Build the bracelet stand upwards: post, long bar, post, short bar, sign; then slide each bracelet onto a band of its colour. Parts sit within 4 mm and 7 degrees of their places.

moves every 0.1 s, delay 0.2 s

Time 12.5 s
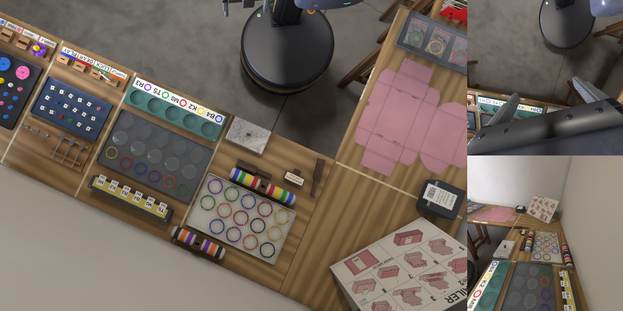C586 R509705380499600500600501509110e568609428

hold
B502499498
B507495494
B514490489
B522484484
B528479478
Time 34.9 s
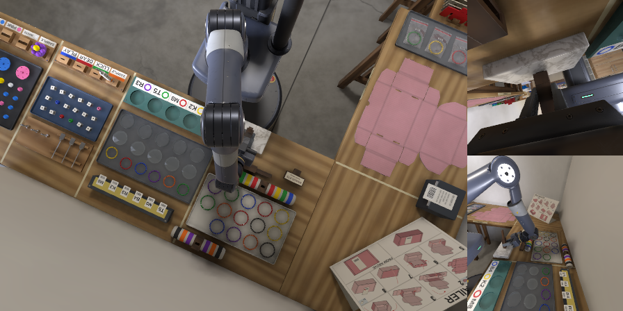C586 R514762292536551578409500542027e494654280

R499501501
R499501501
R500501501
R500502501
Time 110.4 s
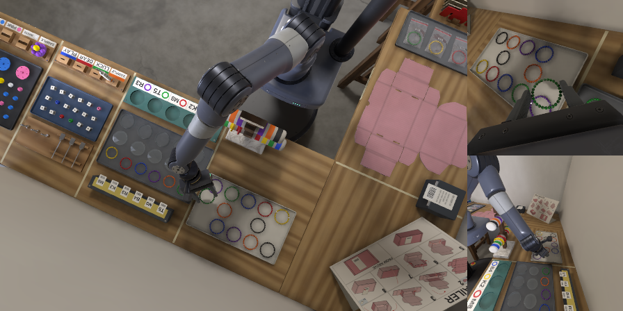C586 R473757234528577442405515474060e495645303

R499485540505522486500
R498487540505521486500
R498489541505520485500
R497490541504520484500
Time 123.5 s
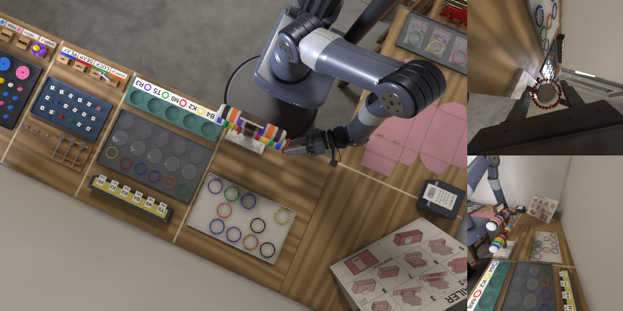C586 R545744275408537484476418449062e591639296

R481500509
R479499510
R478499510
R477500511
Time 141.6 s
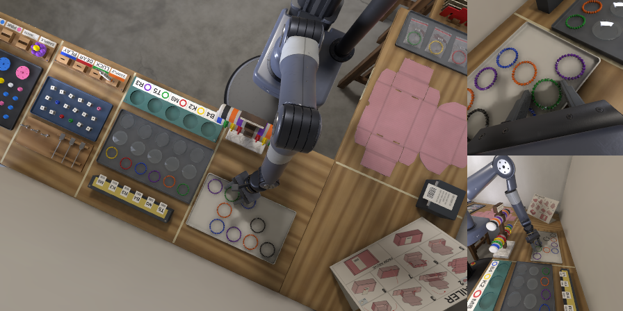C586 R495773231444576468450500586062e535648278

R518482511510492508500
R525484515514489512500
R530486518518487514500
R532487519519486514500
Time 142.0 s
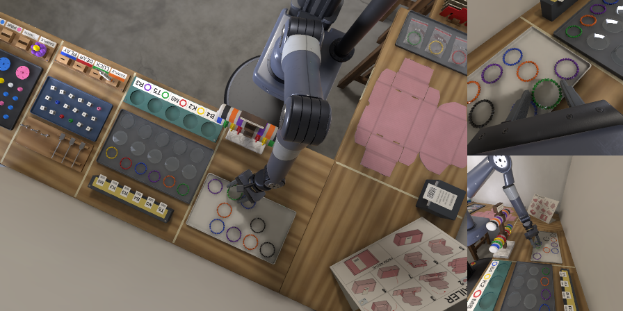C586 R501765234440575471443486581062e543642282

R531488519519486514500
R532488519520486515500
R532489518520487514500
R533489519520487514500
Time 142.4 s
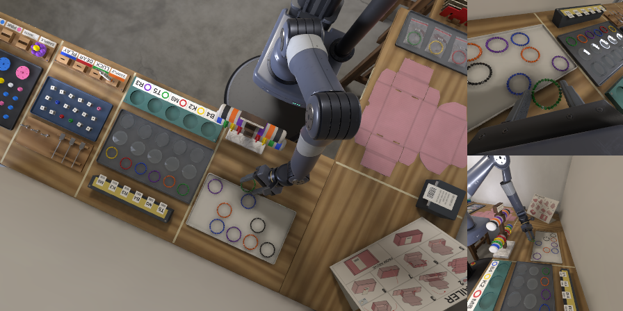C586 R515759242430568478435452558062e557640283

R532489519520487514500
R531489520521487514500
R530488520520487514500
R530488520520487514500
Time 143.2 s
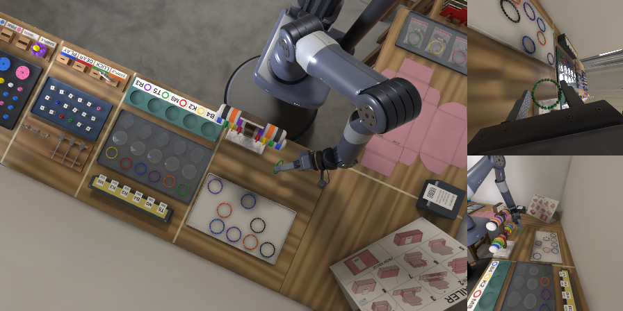C586 R544750259413546483456411489062e586642290

R515489527517492512500
R506492522512495508500
R498495516508497505500
R496497508
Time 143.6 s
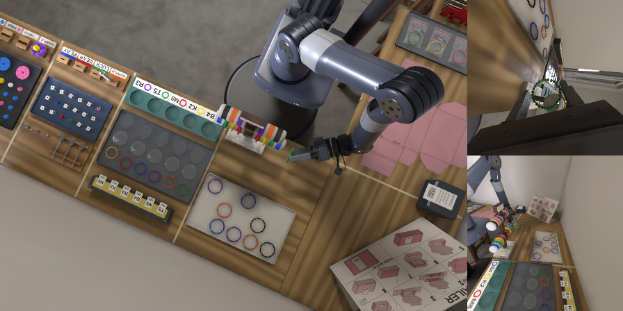C586 R552745270408534481476412459062e596643296

R498499503
hold
hold
hold
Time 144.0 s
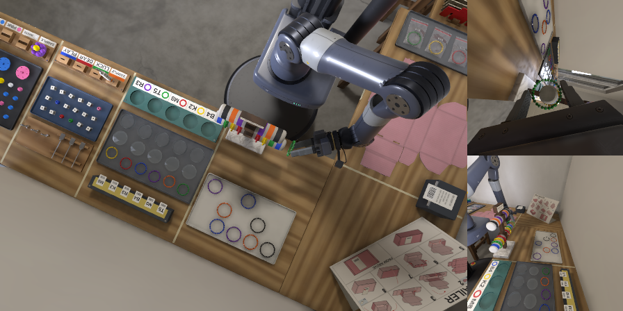C586 R551744273407532481479413455062e596643297

hold
R499500500
R498500500
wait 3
R495500503
R489500505
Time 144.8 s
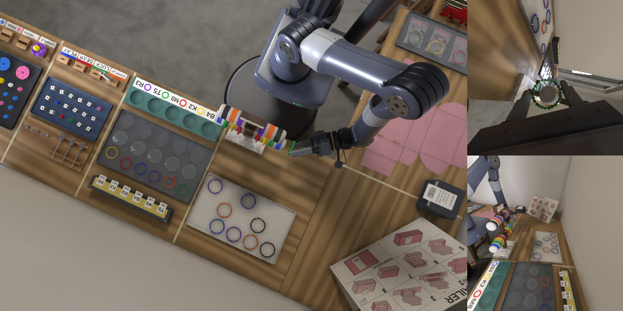C586 R551745273407532481479413455062e596643296

R487499506
R487499506
R487500506
R486500506
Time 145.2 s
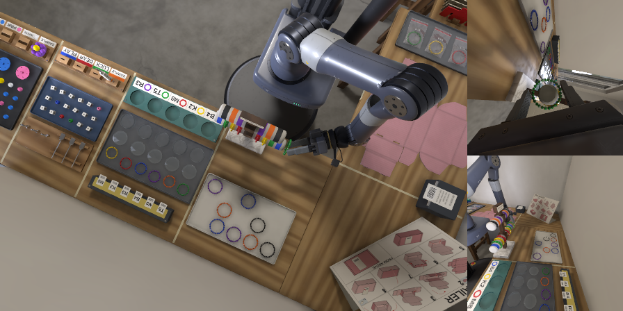C586 R546744275407532481479413455062e594642295

R483499508
R480499510
R480499509
R484499507
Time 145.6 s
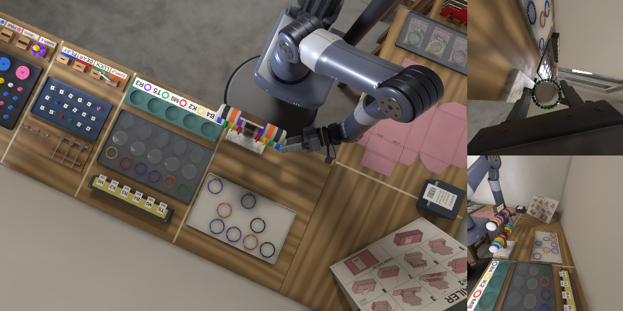C586 R540745278407532481479413455062e591641294

R490500505
hold
hold
hold
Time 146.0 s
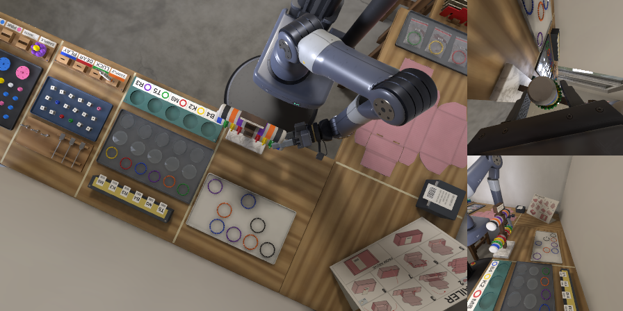C586 R535744280407532481479413455062e589641292

R500500500500500500515
hold
R499499501
R499499501
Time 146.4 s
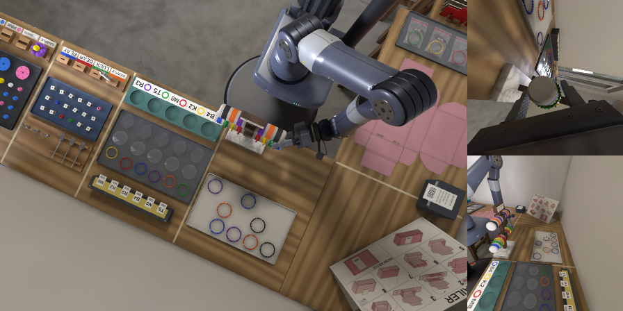C586 R535745280407532481479413455073e589641292

R504500498
R514500494
R522500490
R526500487499500499500
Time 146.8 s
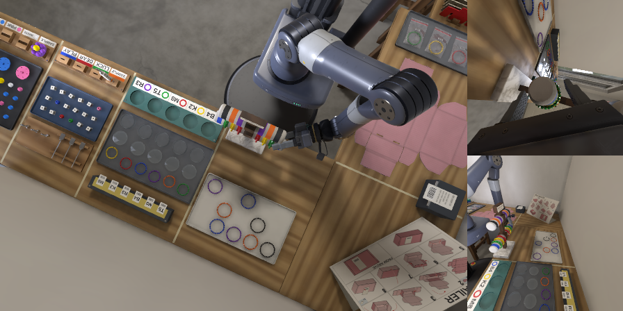C586 R538744279407532481479413455077e590641293

R521502483495502497500
R509504479490505493500
R497505476486508490496
R490507473482510487500
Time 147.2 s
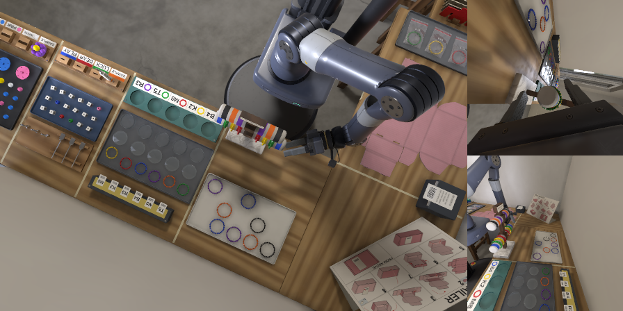C586 R546746270409537483471411465075e592642294

R486508473480511486500
R483509474480511486500
R482509475480511486500
R481510476480511485500
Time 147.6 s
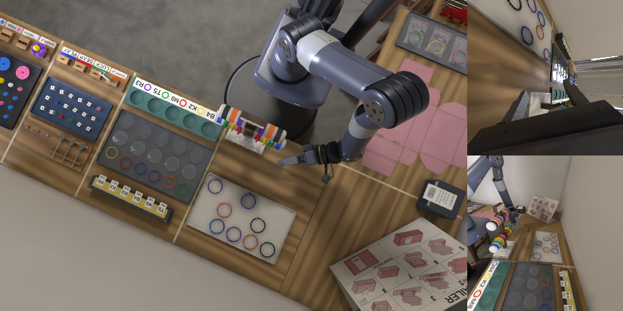C586 R540749259414548485452412494073e581639290

R481509477480511485500
R480509477480511485500
R480509475480511486500
R480509475480512486500
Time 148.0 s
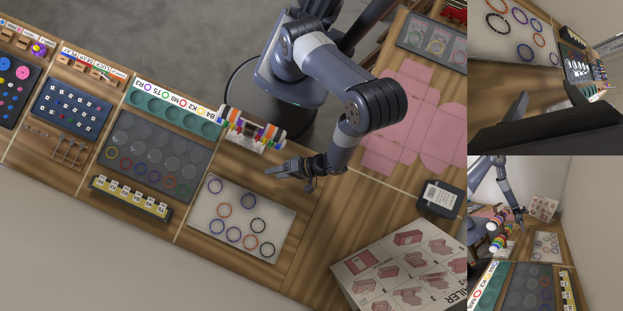C586 R531754247424563482435431533073e570638287

R480508476480512485500
R479508475480511485500
R480508475481511486500
R480509475481512485500
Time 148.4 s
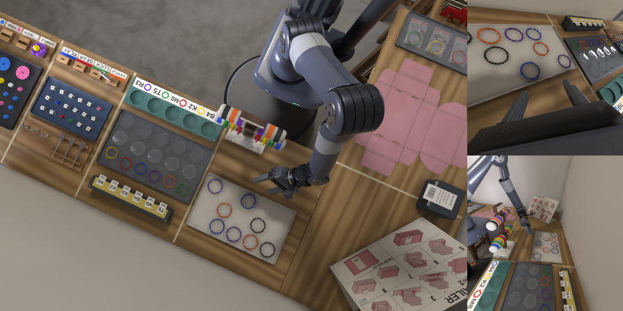C586 R523757237434571475432456558073e558638285

R481509476482512486500
R482509478483511487500
R486510483487509489500
R491511489492506493500
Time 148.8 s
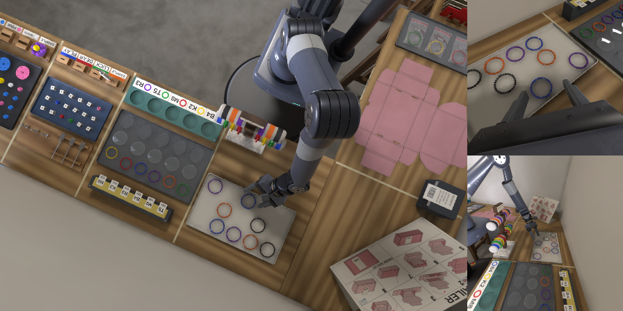C586 R514761226444576466438489578073e549640282

R495509495495503496500
hold
R500500501
hold
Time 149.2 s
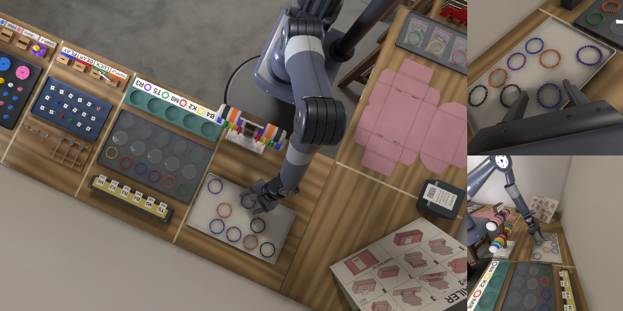C586 R512765223448577463442500582073e546643280

hold
hold
hold
R500498502
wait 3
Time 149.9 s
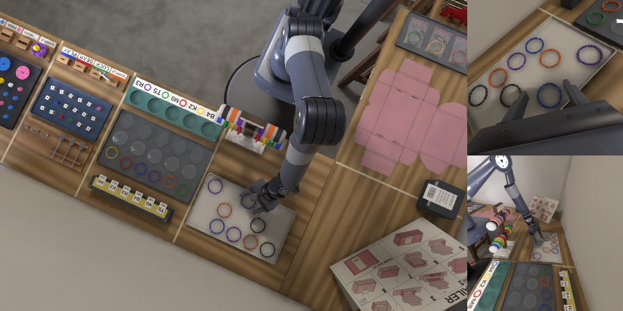C586 R512765223448577463442500582073e546643280

R499506501
R499513501
R500516501
R500513501
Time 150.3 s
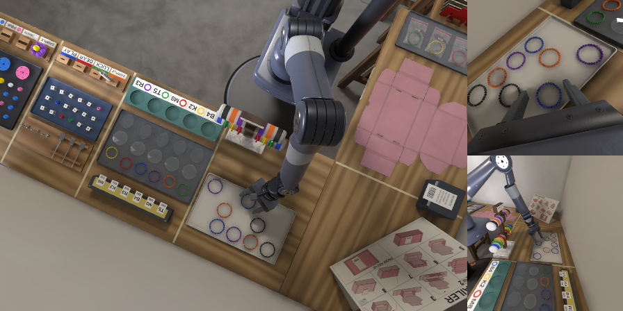C586 R512768223448577463442500582073e546645279

R500511501
R499509501
R500505501
hold
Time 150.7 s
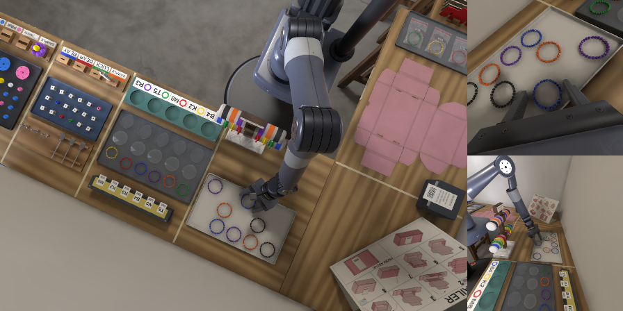C586 R512773223447577463442500582073e545649276

hold
R500500501500500500486
hold
hold
hold
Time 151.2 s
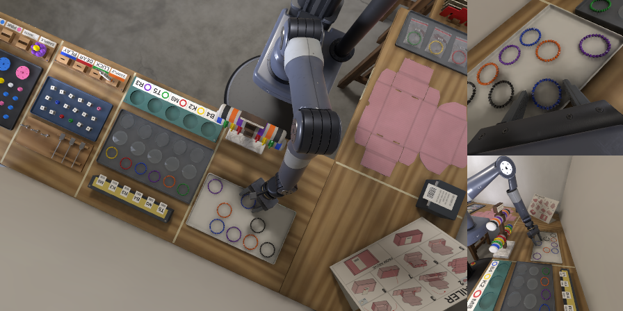C586 R512773223447576463442500582064e546650276

hold
hold
R499490502
R500481503501499501500
R506477507505496505500
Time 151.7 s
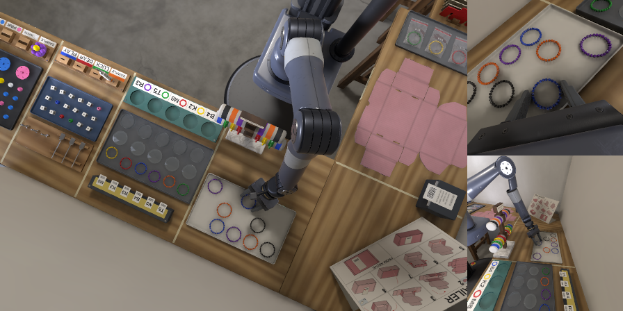C586 R512772224447577463442500582063e546649277

R512479514509493509500
R518482521513491513500
R521485525516489515500
R523486526518488516500
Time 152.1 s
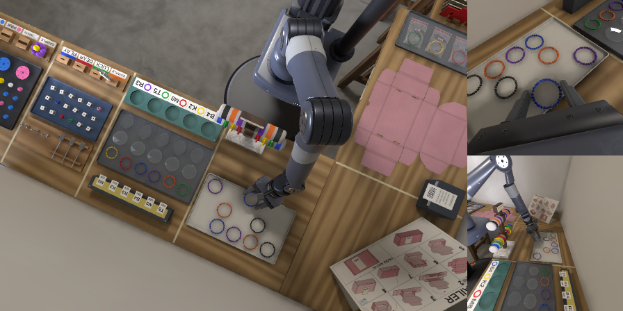C586 R517763229441574467436483575063e551642281

R523487527518488517500
R523488527518488517500
R523489526518488516500
R522489526518488515500
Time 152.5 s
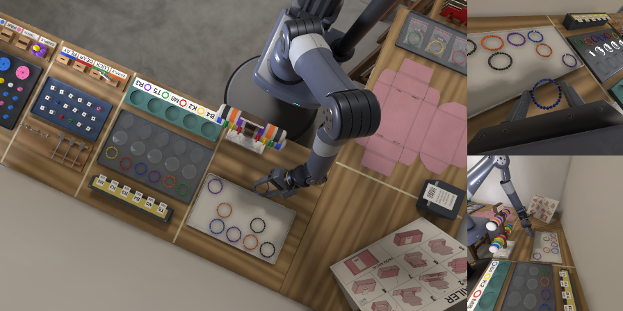C586 R528758240429566474433448553063e564640284

R522489526518488515500
R522489526518489516500
R522490525518489516500
R521490526519489515500
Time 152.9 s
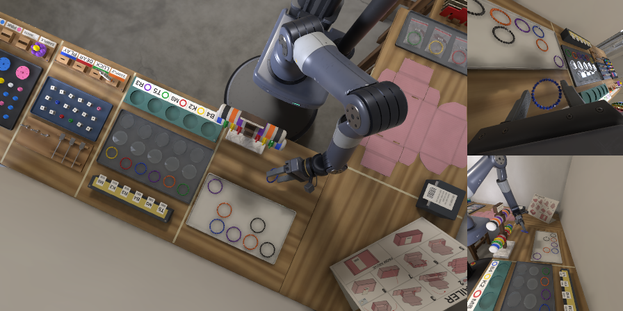C586 R538753251419555477441423523063e577640287

R520489527520490515500
R519488526520491516500
R518489524519492516500
R514489523518494515500
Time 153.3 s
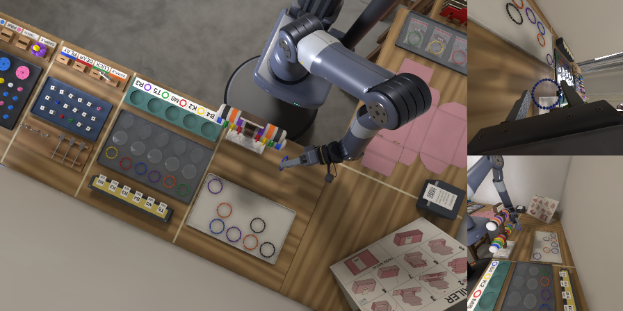C586 R548749262412541478460409489063e589642292

R509490522516495513500
R502493518512496510500
R496495513507498506500
R495497507
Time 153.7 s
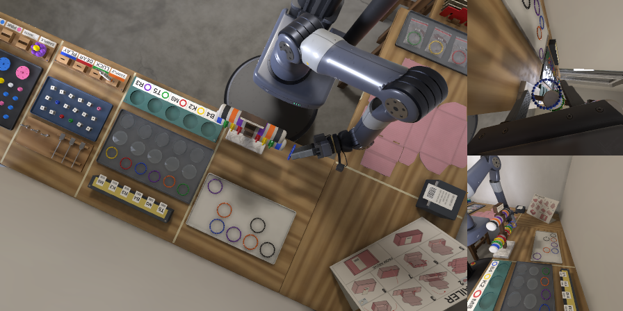C586 R552745271407529479480409464063e598645296

hold
R499500500500500500500
hold
R498500501
R494500502
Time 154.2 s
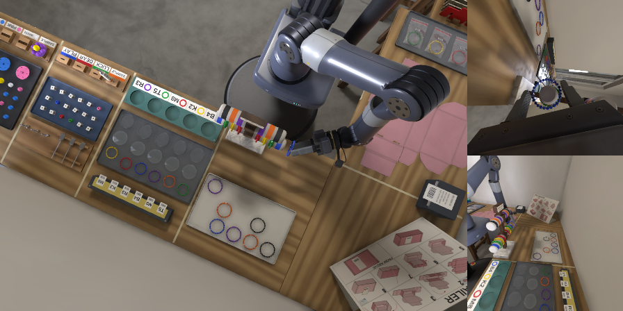C586 R551744273406527479482409462063e598645296

R490500504500500499500
R488499505
R488499506
R488500505
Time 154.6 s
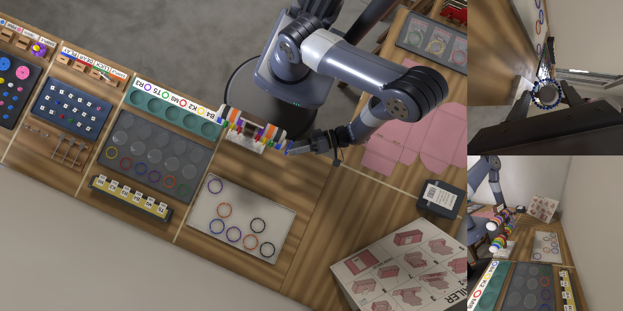C586 R548744274406528479482409462063e597644295

R488499506
R487499506
R487500506
R492500504
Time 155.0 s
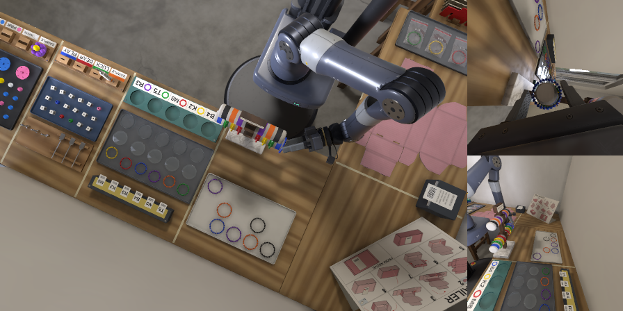C586 R542744277406528479482409462063e594644294

hold
R499499501
hold
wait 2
R499500500
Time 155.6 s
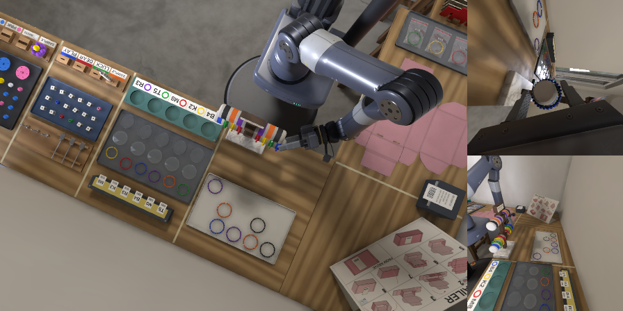C586 R540744277406528479482409462063e594644293

hold
R499500500
hold
hold
R499500501500500500513
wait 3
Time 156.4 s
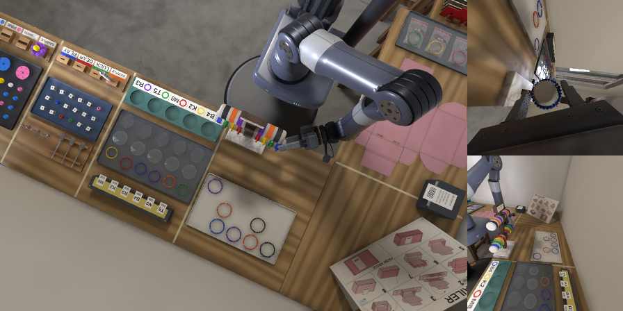C586 R540744277406528479482409462072e594644293

R505500497
R514500493
R514501486497502497500
R505504478493505494500
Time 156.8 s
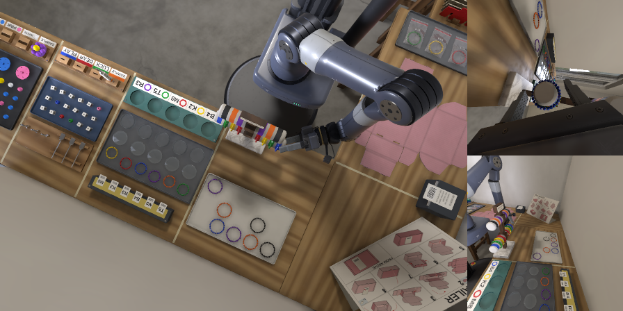C586 R543745276406528479482409462076e595644294

R491507470488508490496
R479508464484511487500
R471508460482512485500
R467508459481513485500
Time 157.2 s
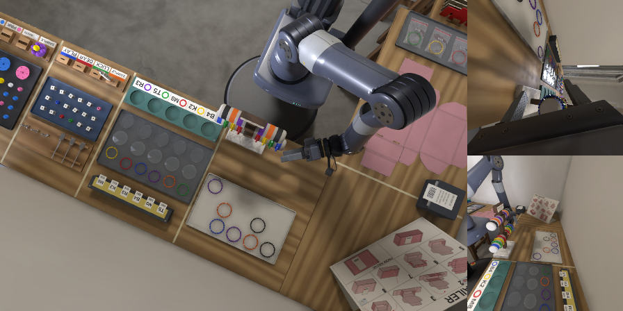C586 R541747263408537485466408480072e586643289

R465508459481513485500
R464508460481513484500
R464508461480513484500
R463509460480513485500
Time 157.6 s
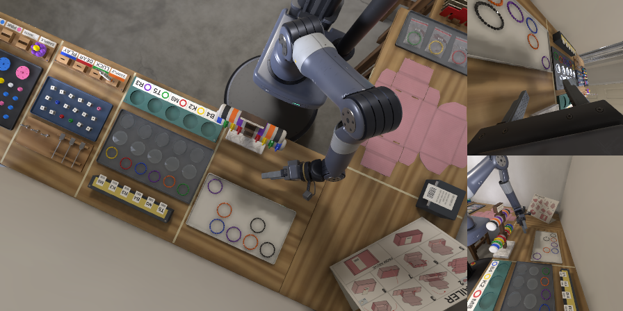C586 R525751245416554490445417514072e567641283

R462509460480512485500
R462509460479512486500
R462508460478512486500
R462509460479512486500
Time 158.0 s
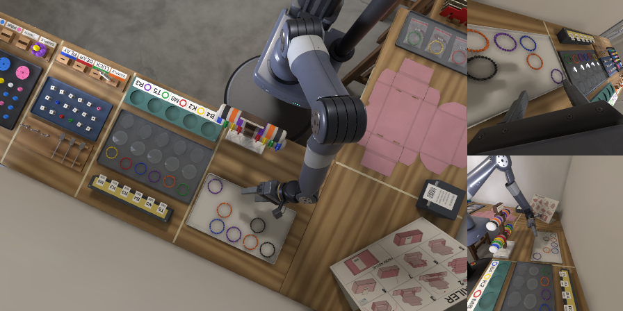C586 R509754227427567487436440548072e552643280

R462510460479512486500
R463510462478512486500
R466510464479511487500
R471511469482509488500
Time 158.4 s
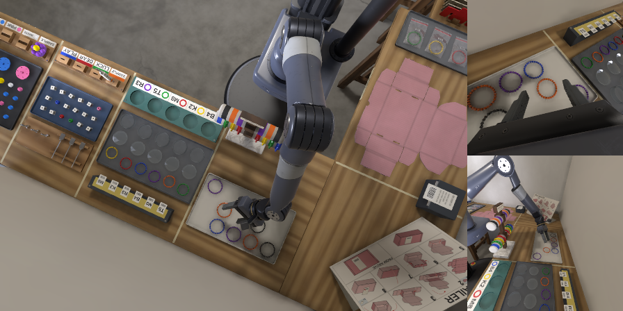C586 R491758210438575476439473574072e537649277

R478512476486507491500
R486513485491504495500
R494511493495502497500
R498505498
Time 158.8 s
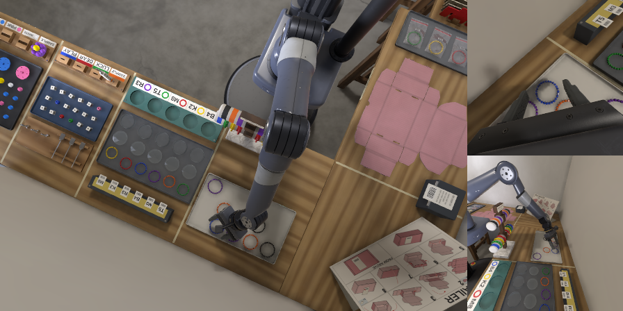C586 R481764199445577467446497584072e529657274

R500501501499500500500
hold
hold
hold
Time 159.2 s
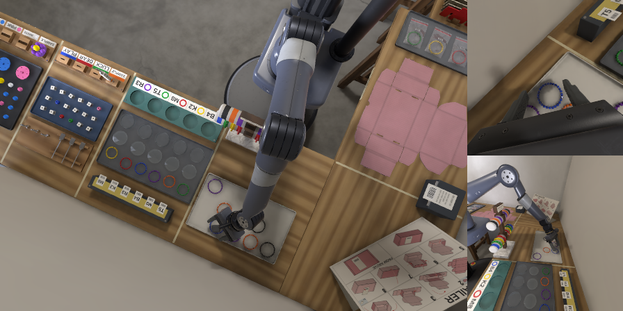C586 R480765199446577466446500584072e528658274

hold
hold
R501498501
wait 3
R499506502
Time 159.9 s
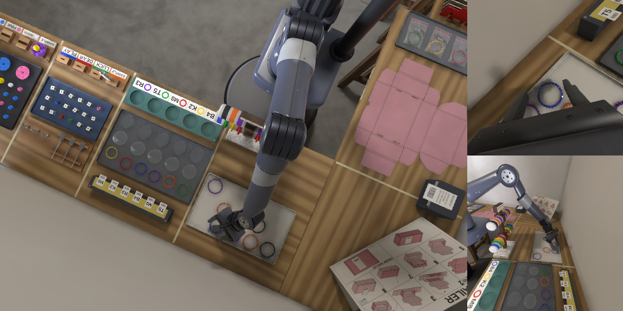C586 R481765199446577466446500584072e529658274

R498513503
R498515503
R499512502
R500510501
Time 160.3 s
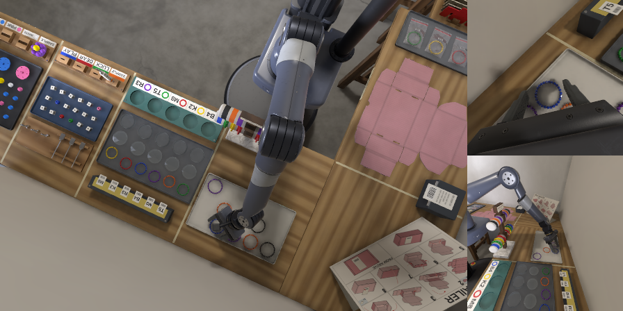C586 R480770199446577466446500584072e528661273

R500508501
R500504501
hold
R500501501
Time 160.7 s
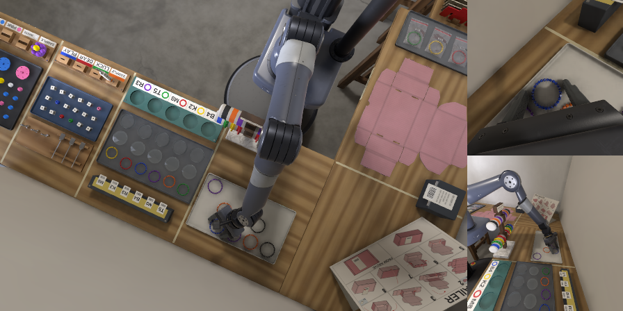C586 R480773199446576465446500584072e528663272

R500501501500500500486
hold
hold
hold
hold
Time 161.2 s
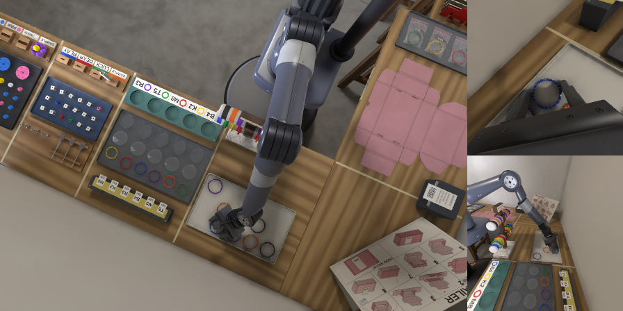C586 R480773199446576465446501584063e528663272

hold
R499491503
R498482506500500498500
R496477515496499494500
R493477528493499490500
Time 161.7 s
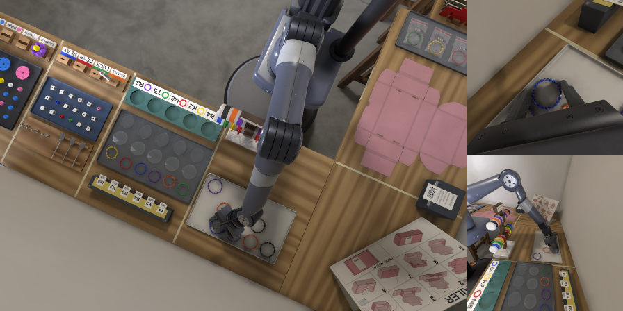C586 R480770200447577465446501584063e527660273

R491477541490499486500
R490477551488498483500
R491478556487498481500
R491479557487498480500
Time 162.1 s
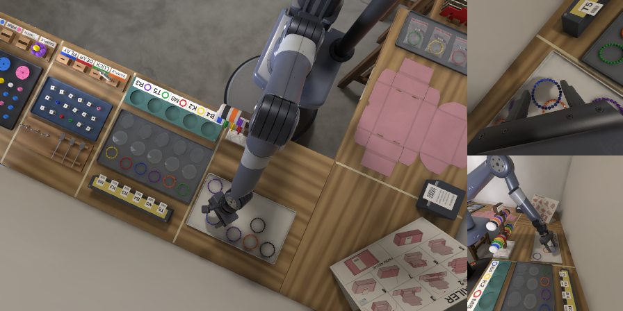C586 R476760216463580452446523581063e519643287

R491481559488497478500
R493485560489497478500
R493486561490497477500
R492487561490497477500
